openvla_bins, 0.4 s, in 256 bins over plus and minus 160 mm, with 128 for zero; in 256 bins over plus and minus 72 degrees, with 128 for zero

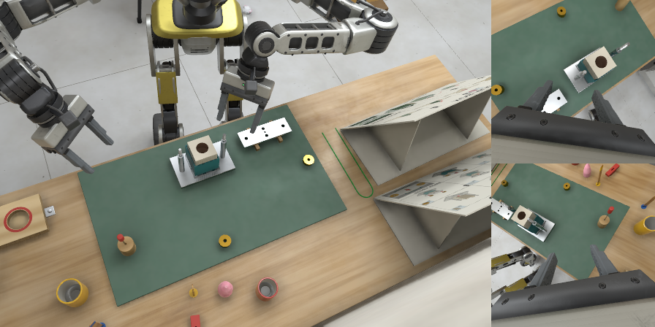R -310 -20 840, 40 58 71, -39 81 -45, 64. L -21 -102 975, -26 78 57, -93 -36 7, 76. Base. Camera 959, 10 -45 -89

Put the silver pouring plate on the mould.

128 128 128 128 128 128 148 173 123 170 126 153 175 176 128 128 128
